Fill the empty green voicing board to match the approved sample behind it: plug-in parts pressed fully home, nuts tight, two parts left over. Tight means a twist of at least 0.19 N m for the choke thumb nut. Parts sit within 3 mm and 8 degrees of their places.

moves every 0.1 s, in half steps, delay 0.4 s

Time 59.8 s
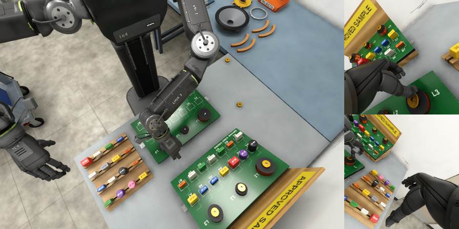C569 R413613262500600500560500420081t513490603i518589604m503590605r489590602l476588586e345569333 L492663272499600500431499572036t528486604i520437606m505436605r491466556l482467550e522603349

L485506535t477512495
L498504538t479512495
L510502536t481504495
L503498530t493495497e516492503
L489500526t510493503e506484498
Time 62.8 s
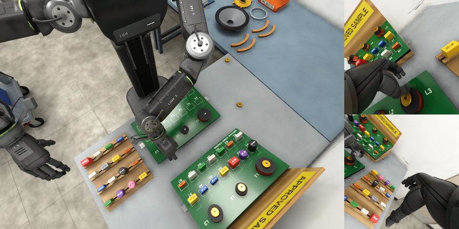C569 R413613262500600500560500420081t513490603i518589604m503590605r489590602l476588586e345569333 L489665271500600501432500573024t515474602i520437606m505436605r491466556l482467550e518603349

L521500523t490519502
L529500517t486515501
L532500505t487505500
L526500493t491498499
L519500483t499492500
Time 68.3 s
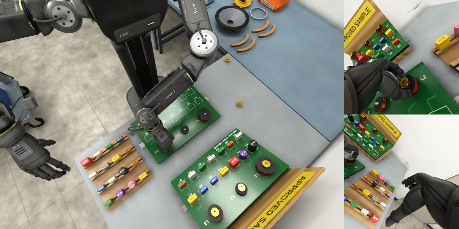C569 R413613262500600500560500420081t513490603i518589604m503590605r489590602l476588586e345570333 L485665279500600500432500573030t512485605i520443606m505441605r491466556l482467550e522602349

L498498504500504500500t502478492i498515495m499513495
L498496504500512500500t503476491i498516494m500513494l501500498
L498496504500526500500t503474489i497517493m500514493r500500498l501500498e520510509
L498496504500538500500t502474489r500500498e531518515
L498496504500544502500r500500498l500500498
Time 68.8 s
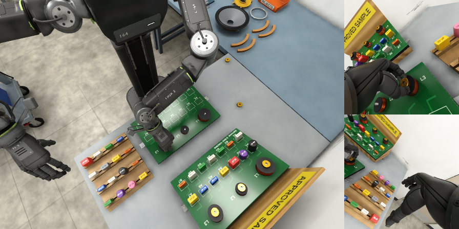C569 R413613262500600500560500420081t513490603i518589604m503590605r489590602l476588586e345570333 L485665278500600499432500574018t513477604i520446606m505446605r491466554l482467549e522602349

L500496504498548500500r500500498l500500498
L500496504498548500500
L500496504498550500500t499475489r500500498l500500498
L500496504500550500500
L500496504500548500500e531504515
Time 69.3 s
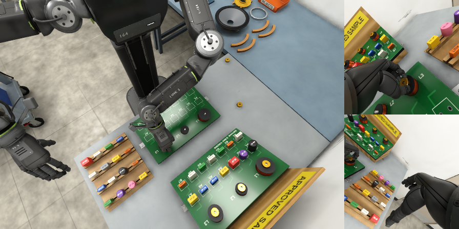C569 R413613262500600500560500420081t513490603i518589604m503590605r489590602l476588586e345570333 L485665278500600500448500585016t515476604i521448605m504446605r492466551l483467546e526603351

L500496504500548502500t494475490r500499499l500499499
L498496504500548502500
L498496504500548502500t491475489r500499499
L498496504500540500500
hold
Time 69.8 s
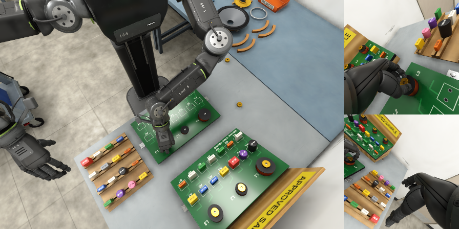C569 R413613262500600500560500420081t513490603i518589604m503590605r489590602l476588586e345569333 L485665279500600499475501597015t519475603i521447605m503447604r492466549l482467544e533603354

Lt492475489r500499499l500499500
hold
Lt491475488i496518493
hold
Lt490474488m502512494r499499499
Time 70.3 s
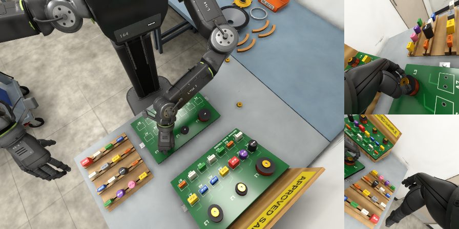C569 R413613262500600500560500420081t513490603i518589604m503590605r489590602l476588586e345570333 L486665279500600500503500600016t518476604i521446605m503448604r492465548l482466543e538603356

L496496504500514502500
L496496504500530502500
L496496504500544502500
L498498504500552500500t492474489m501512494e512484503
L504498504500554500500i499516494
L506498504498556500500i499513495
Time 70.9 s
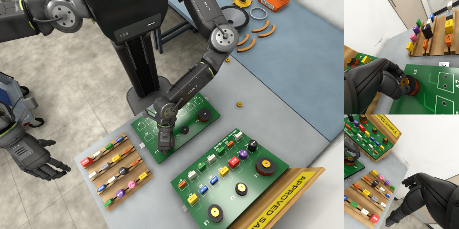C569 R413613262500600500560500420081t513490603i518589604m503590605r489590602l476588586e345570333 L486665279500600500504500600017t515477603i519446605m504448604r491464547l482465543e538603356

L512496501498554500500t497475489i500508497m498514494
L512496499498556500500
L514496497500554500500i499505498m497515493
L512496495500554500500i499502499m498516493
L512496495500544500500
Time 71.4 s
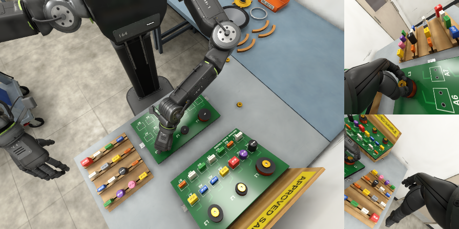C569 R412613262500600500560500420081t513490603i518589604m503590605r489590602l476588586e345570333 L483665279500600500537500593014t510476603i519454603m507445605r491464547l482465543e540601357

Lt502477490i498508496m499514493
hold
hold
Lt497480491i498512496m499517493
hold
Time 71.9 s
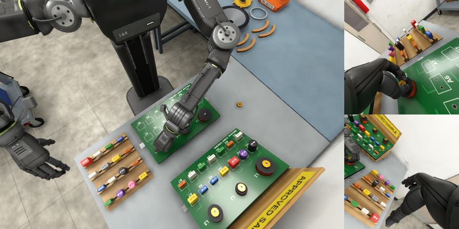C569 R413613263500600500560500420081t513490603i518589604m503590605r489590602l476588586e345570333 L484665280499600500568501574011t515473603i519455603m507446605r491464547l482465543e540603357

L502500502500500500500t495490496
L504500504t495488495i499513495m498516493
Lt495487494
Lt495486493i497514494m497516493
Lt495485493i492514494m496517493
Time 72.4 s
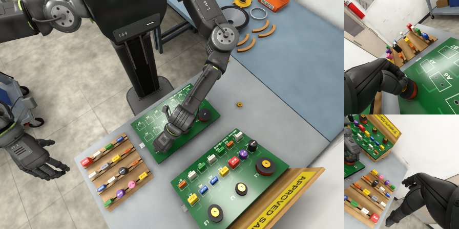C569 R412613262500600500560500420081t513490603i518589604m503590605r489590602l476588586e345570333 L483664279499600500572501569000t521460598i518456604m507449604r491464547l482465543e539604357

L500498504500500500500
Lt496484492i493516493m497517492
Lt496484491i492515494m498518491
Lt497486491
Li494517493
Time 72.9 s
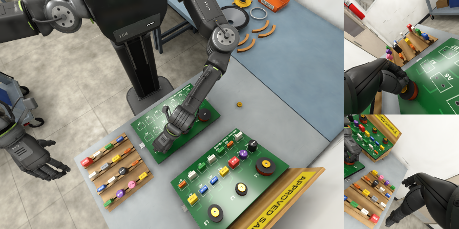C569 R413613262500600500560500420081t513490603i518589604m503590605r489590602l476588586e345570333 L483664279499600499573501569000t521460599i523456605m507451605r491464547l482465543e539604357

hold
hold
L516500505502490498500t501488491
L522500505502484498500t501493494i499513495m500511493r500500501
L524500505500484498500t499509501i502497501m501499498l500500502
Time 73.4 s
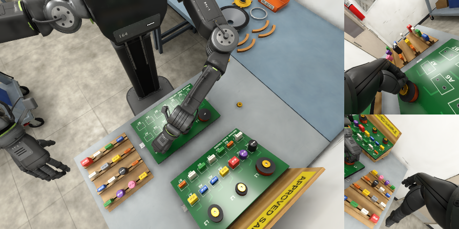C569 R413613262500600500560500420081t513490603i518589604m503590605r489590602l476588586e345570333 L482664279498600499573502568000t514458599i520455606m504454605r491464547l482465543e539604356

L522500505500488498500t498524504i502484501m501488499r500502504l501502506
Lt499527505i501479502m501487499r500502507
L510502504502490498500t499526505i502483500m500489499
L504506504502470498500t499524505i500492499m500494500
L500504502502444500500t500511503i499498499m500499500l500500501
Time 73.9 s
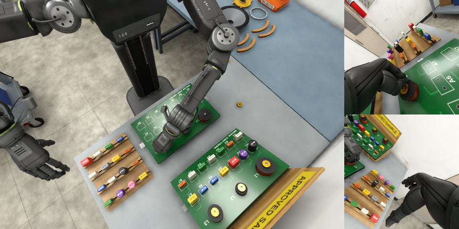C569 R412613262500600500560500420081t513490603i518589604m503590605r489590602l476588586e345570333 L483664279499600499570501571000t513458597i520456606m504452606r491464547l482465543e540603357

L498498502500426500500t500500501i498501499r500500501
L500498504498420500500t500495500
L500496502498440500500t500495500
L500496500498464502500t500497500
hold
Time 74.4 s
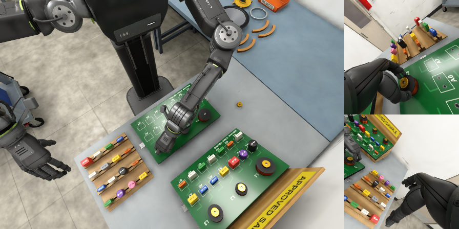C569 R413613262500600500560500420081t513490603i518589604m503590605r489590602l476588586e345570333 L485664279500600500558500581040t512490604i521436607m505437605r491466554l482467549e541601357

Lt500498500i500501499
hold
hold
L502500504t500499501i500504500m500502501
L504502504500500498500t500493500i500509500m500508500
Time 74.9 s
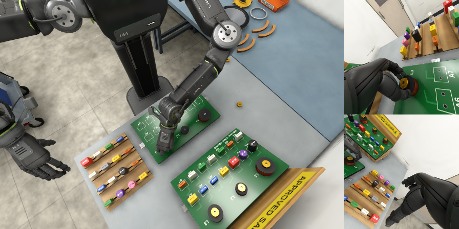C569 R413613262500600500560500420081t513490603i518589604m503590605r489590602l476588586e345570333 L485664279499600500525500597034t512484604i520437606m505438605r491466555l482467550e540601356

Lt500494500i500506500m500506500
L502502504500502498500t501490498i499504499m500505498
Lt502481494i498509497m500508496r500500498l501500498
L500500504500502500500t503470487i498515494m499514493
Lt504470487i498516494m499515494r500500498
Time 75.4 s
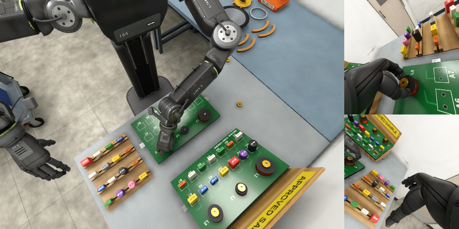C569 R413613262500600500560500420081t513490603i518589604m503590605r489590602l476588586e345570333 L485664279500600500525500597028t512482604i520442605m505440606r491466555l482467550e540601356

L502498502500504500500t504470487i498517494m499516494r500500498l501500498
L502498502500518500500t503477491i498512496m500512496r500500498
L502498502500534500500t503479493i498511497m500511496r500500498l500500498
L500498502500544500500t502479492r500500498l500500498
L500498504500550500500t501477491i498512496r500500498
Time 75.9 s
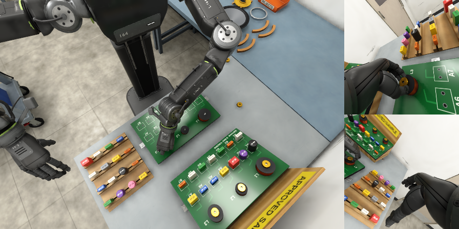C569 R413613262500600500560500420081t513490603i518589604m503590605r489590602l476588586e345570333 L485665279500600500526500597017t512475603i520445605m504444604r491466553l482467548e540601356

L500498504500552502500t500479492m501510496r500500498l500499498
L498498504500554502500t498479492r500499498
L498498504500554502500t497477490i498515495m501511495
L498498506498552500500t496473488i498516494m501512494l500499499
L498498506498540500500t496470486i497518494m500514494r500499499
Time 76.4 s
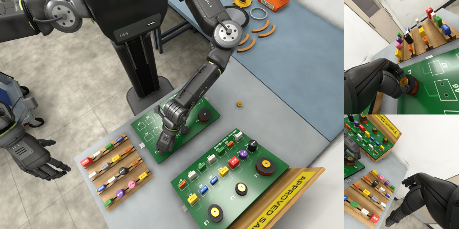C569 R413613262500600500560500420081t513490603i518589604m503590605r489590602l476588586e345570333 L486665279501600500548499588017t516475604i520445605m504445604r492466550l482467545e541600357

Lt496471486i497514494m500515493l500499499
Lr500499499
Lt495472486r500499499
hold
Lt493472486
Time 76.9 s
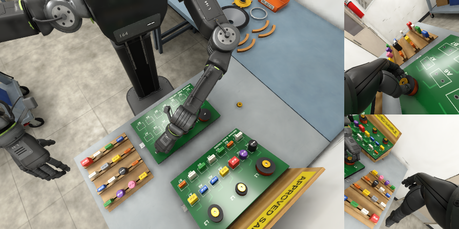C569 R413613262500600500560500420081t513490603i518589604m503590605r489590602l476588586e345569333 L485665279500600500573500568015t518474604i520447605m504445605r492465548l482466544e539603357

L502498502500502500500
L502498502500514500500
L502498502500528500500t492472486
L502498502500538500500
L500498502500542500500t490472486e467508485
L502498502500544500500
L502498502500546500500
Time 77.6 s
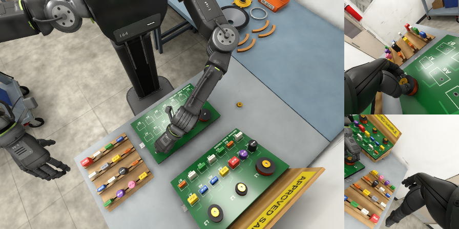C569 R413613262500600500560500420081t513490603i518589604m503590605r489590602l476588586e345570333 L485665279500600500576500565015t518474603i519446604m504445605r492464547l482465543e539604357

L506498498500546500500t489473486i499510497
L506498496500546500500
L506498496500544500500
L506498496500542500500
L506498496498530500500t498474487i499511495
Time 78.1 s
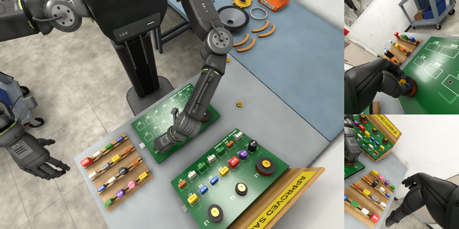C569 R413613263500600500560500420081t513490603i518589604m503590605r489590602l476588586e345570333 L485665280500600500590500543012t517472603i519450603m504445605r492464547l482465543e534606355

L504498494498518500500
Lt498474487i498512496m500518493
hold
L508496498t493488494
Lt492492497i499509497m498512495
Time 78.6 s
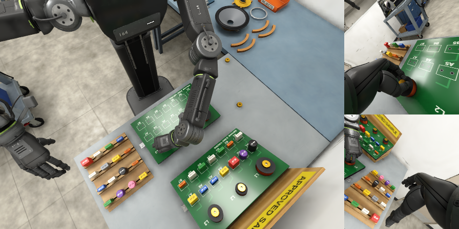C569 R413613263500600500560500420081t513490603i518589604m503590605r489590602l476588586e345570333 L485665280500600500599500515008t519469602i519452603m505445604r492464547l482465543e523607351

Lt491499500i500505498m497508497
L502500502500500500500t491503502i500503499m497506498
Li499503499
Lt491501502i499505499m499508498
hold
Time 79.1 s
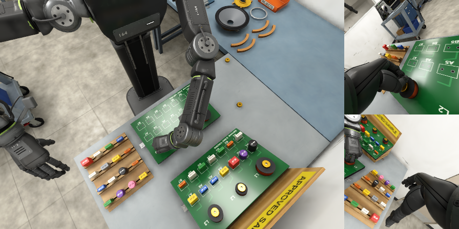C569 R412613262500600500560500420081t513490603i518589604m503590605r489590602l476588586e345570333 L484665280500600500599500511000t524457598i519453604m507449604r492464547l482465543e522606350

L500498502500500500500m500508497
L502500502t491500501i499506498
Lt491499500m500508497
Li499506498m500508497
Lt494499499
L508500500500496500500t494503500i500503499m500505497r500500501
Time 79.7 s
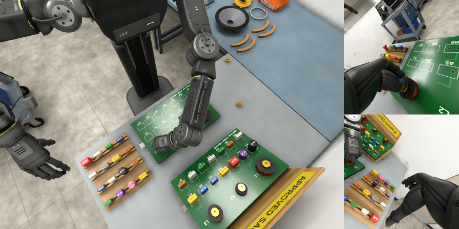C569 R413613262500600500560500420081t513490603i518589604m503590605r489590602l476588586e345570333 L484665280500600500599500511000t523458599i519453605m505450605r492464547l482465543e522606350

L514500497500492498500t492514503i501493501m500496499r500500503l501501503
L516498495498486498500t490525504i501483501m500487500r500502506l501502506
L516498495498482498500t490529505i501482501m500485500r500502507
L514498497498482498500t488534506
Lt487533504
L504504500t488520501r500500501l500500501
Lt497501500l500500501
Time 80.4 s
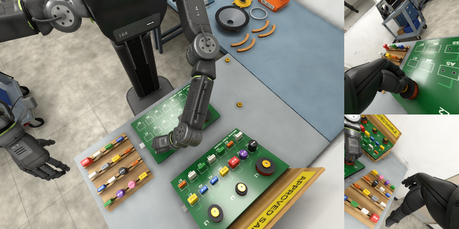C569 R413613262500600500560500420081t513490603i518589604m503590605r489590602l476588586e345570333 L484665280500600501599500513000t524459598i520450605m505449605r492464549l482466544e523606351

L498494506t501492500i500501499
L500492506
L502484504500490500500t502494500
L502472502500476500500t501500500i500499500
L517462511500462500500t501499500
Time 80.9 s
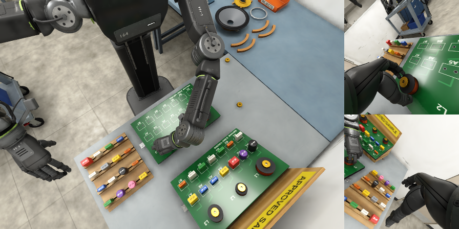C569 R413614262500600500560500420081t513490603i518589604m503590605r489590602l476588586e345570333 L486665278500600500598500521048t509495604i520434606m505435605r492466555l482467549e526607352

L537456524500454500500
L564462541500452502500e610472553
L586474554500452502500
L601486562500450502500
L609494565500450502500
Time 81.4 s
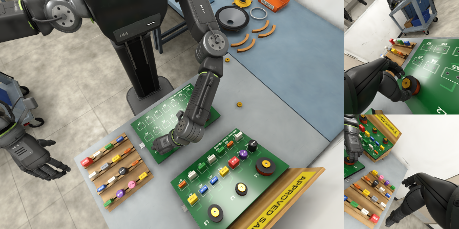C569 R413613262500600500560500420081t513490603i518589604m503590605r489590602l476588586e345569333 L486662279501600500595499531040t512487604i520435605m505435605r492466555l482467550e531605353

L611498565500450502500
L611500567500452502500e584480592
L611500567500452502500e574476591
L611498567502452500500
L611498565502452500500
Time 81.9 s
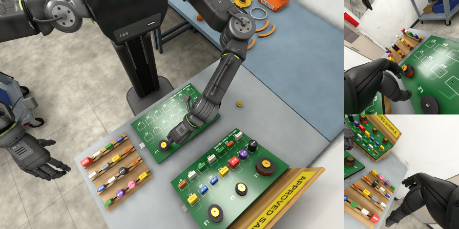C569 R413613262500600500560500420081t513490603i518589604m503590605r489590602l476588586e345570333 L500657287501600500581499558039t513486604i520435605m505435605r492466555l482467550e554600366

L611498565502450500500
L611498565500450500500
L611498567500450500500
L611500567500452500500
L611500567500452500500
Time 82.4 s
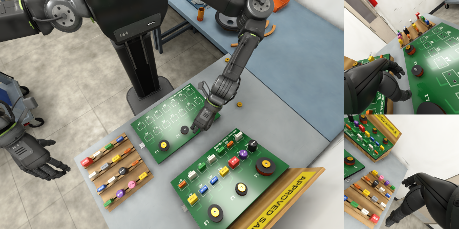C569 R413613262500600500560500420081t513490603i518589604m503590605r489590602l476588586e345569333 L524657300500600500555500584039t513486604i520435605m505435605r492466555l482467550e569596385

L611500565500452500500e520488587
L611498565500450500500e516484581
L613498565502450500500
L611498565502450500500
L607512563502450500500
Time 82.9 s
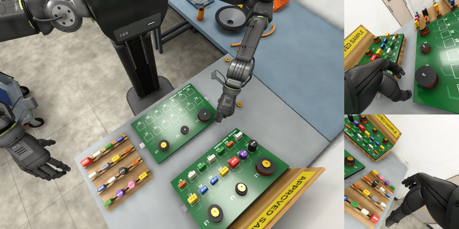C569 R413613262500600500560500420081t513490603i518589604m503590605r489590602l476588586e345569333 L546657313500600499524500597039t513486604i520435605m505435605r492466555l482467550e577595404

L601530560500450498500
L580548547500452498500
L553562532500452498500
L527562517500452500500
L510554508500450500500
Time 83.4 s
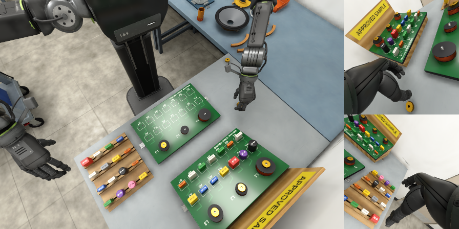C569 R413613262500600500560500420081t513490603i518589604m503590605r489590602l476588586e345570333 L568657325500600500490500600039t513486604i520435605m505435605r492466555l482467550e579593420

L502538502498460498500
L500520502498474498500
hold
L498502502
hold
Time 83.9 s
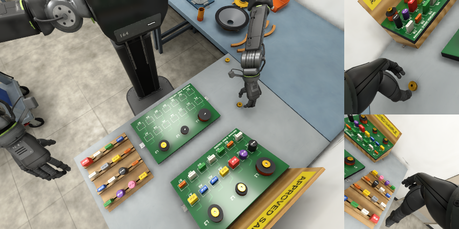C569 R413613262500600500560500420081t513490603i518589604m503590605r489590602l476588586e345570333 L579668331499600500458499591039t513486604i520435605m505435605r492466555l482467550e578597423

hold
hold
hold
hold
L498500502
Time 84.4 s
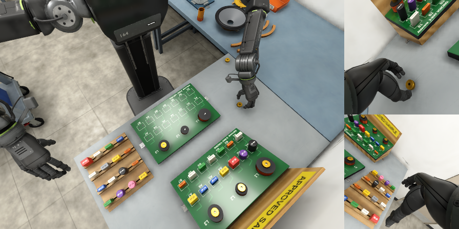C569 R413613262500600500560500420081t513490603i518589604m503590605r489590602l476588586e345570333 L579670331500600499448500585039t513486604i520435605m505435605r492466555l482467550e578599421

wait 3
L498514500
L496528500t500498500i500503500m500502500
L496532500t500496500i500505500m500504500
L496526502m500504500
L498516502502500500500t500496500i500505500m500504500
Lt500497500i500505500m500504500
Lt500497500i500505500m500504500
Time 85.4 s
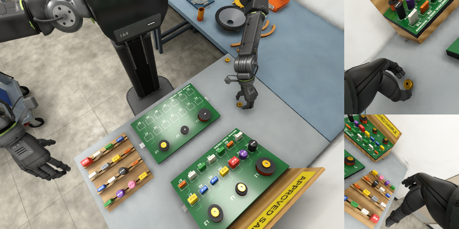C569 R413613262500600500560500420081t513490603i518589604m503590605r489590602l476588586e345570333 L579672331500600500448500585038t513486604i520435605m505435605r492466555l482467550e578600421

Lt500497500i500505500m500504500
Lt500497500i500505500m500504500
Lt500497500i500505500m500504500
Lt500501500i500501500m500504500
L500496502t500498500i499501500m500501500
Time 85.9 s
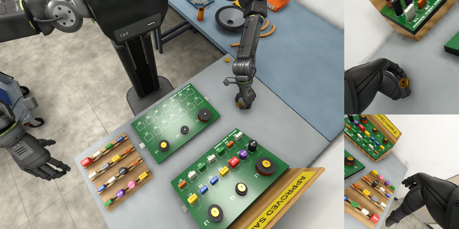C569 R413613262500600500560500420081t513490603i518589604m503590605r489590602l476588586e345570333 L578676331500600501448500585025t513481604i520444605m505442605r492466555l482467550e577602420

L500486502498496500500t500492499i499504499m500502499r500500499l500500499
L500472502498492500500t501486497i499507498m500504498r500500497l500500498
L498450502500488500500t501490497i499505498m500503498l501500498e504478504
L494432498500488500500t501489497i499507498m500506498l501500498e506470504
L474416489500486500500r500500498l501499498
L449414476500486500500r500500498l500500498
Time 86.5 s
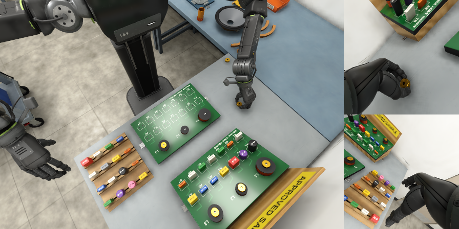C569 R413613262500600500560500420081t513490603i518589604m503590605r489590602l476588586e345570333 L578675331500600500448500585021t513480604i520447606m505445605r492466555l482467550e577602420

L420432461500486500500t501488497i499507498r500500498l500500498
L396458450500488500500t501486497i498508498m500507498r500500498l500500498
L381480443500488500500t501485496r500500498
L375492439500488500500r500500498l500499498e477510387
L373496439500488500500i499509497m499507497r500499498e469494373
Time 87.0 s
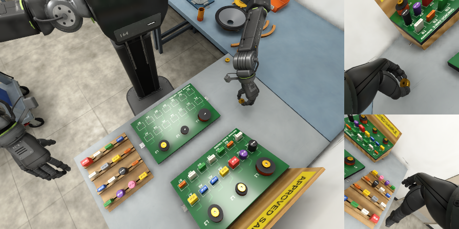C569 R413613262500600500560500420081t513490603i518589604m503590605r489590602l476588586e345570333 L575663329500600500440500580019t513478604i520448605m505446605r492466551l483467546e578597419

L373496439500486500500e460474364
L373496439500486500500e448458356
L373498439500486500500e436450357
L375498441500488500500t502485496i498508497r499499499l500499499e420442357
L375498441500488500500e406440364
